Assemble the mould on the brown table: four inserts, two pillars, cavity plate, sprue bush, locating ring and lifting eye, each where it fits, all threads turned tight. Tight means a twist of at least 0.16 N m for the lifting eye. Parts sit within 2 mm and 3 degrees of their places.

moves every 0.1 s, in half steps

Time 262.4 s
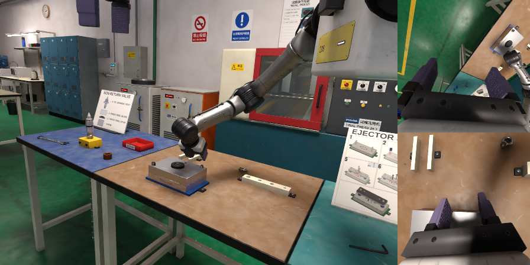C514 R506585491534572561588498452052e553524506 L452482385497600505524496597094e491437310

R541502513504562496500e488476517
R541502513504564496500e498482518
R541504509502564496500e506488517
R541504509502564496500e509486523
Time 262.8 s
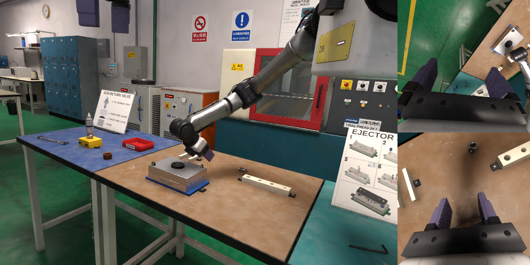C514 R514586493559569541558499419052e552520510 L452482385497600505524496597094e491437310

R541504509500562496500e509476529
R539504511500562496500e512478532
R537504508500564496500e527488529
R538504506500564496500
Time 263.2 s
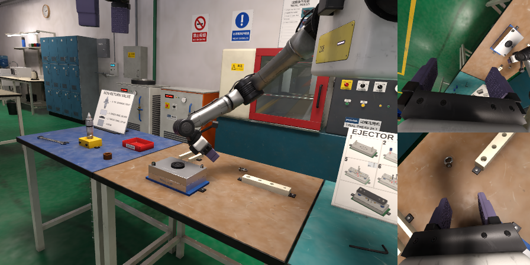C514 R522587495573567512517499401052e556517516 L451482385497600505524496597094e491437310

R538502506500562496500
R535504508500562496500
R533504508498564496500
R533504508498564496500
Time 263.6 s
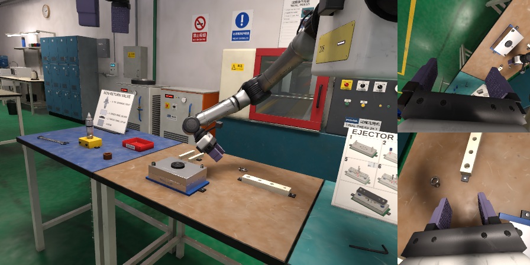C514 R529587497573565478472499404052e566517521 L452482385497600505524496597094e491437310

R533504508498562496500
R531504508496562496500
R529504507496564498500
R529504509496564498500
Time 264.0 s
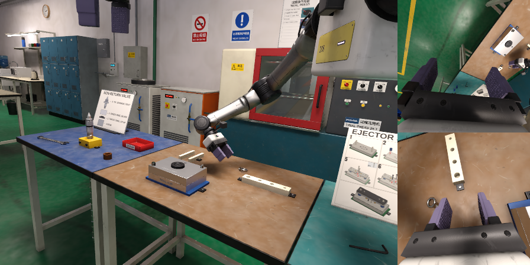C514 R536588498557562447433499426052e579516527 L452482385497600505524496597094e491437310

R529504511496562498500
R527504511496562498500
R525504511496562498500e570472524
R527504513496564500500
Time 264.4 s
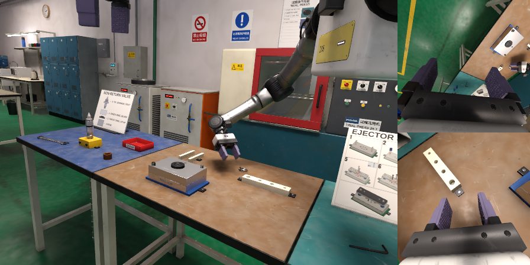C514 R541589500529560425407499463052e593512532 L452482385497600505524496597094e491437310

R527504513496564500500
R526504515494562499500
R526504515494562501500
R524504517496562502500
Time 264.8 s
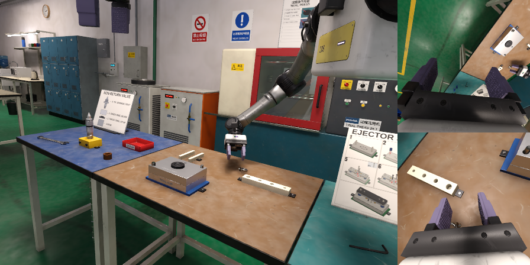C514 R547589503494557418400499507052e608506535 L452482385497600505524496597094e491437310

R526504517496564502500
R526504519496562502500
R526504519496562502500e585496476
R524504519496562504500e602516453
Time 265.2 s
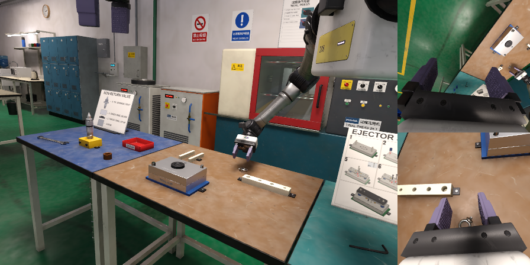C514 R552590508458555428413499549052e623502533 L452482385497600505524496597094e491437310

R528506519496564504500e613530433
R530506522496564504500e612538416
R529504526498564504500e606542402
R527504523498560504500e590540400
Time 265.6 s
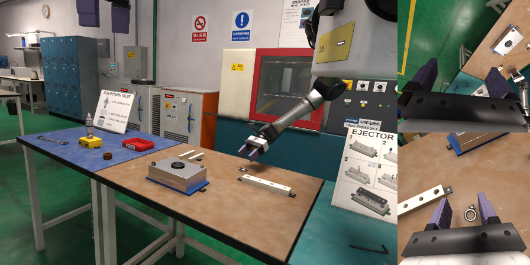C514 R558591512429552452444499583052e645509518 L452482385497600505524496597094e491437310

R518502514498540502500e554526430
hold
R498498502
hold
